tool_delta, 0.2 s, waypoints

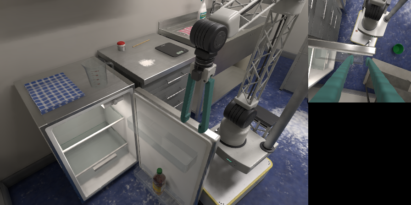R 187 627 618, 2 100 2, 72 0 -70, 70. Camera 1414, 0 63 77, 100 0 0

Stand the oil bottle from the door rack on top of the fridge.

R454480505501506499500
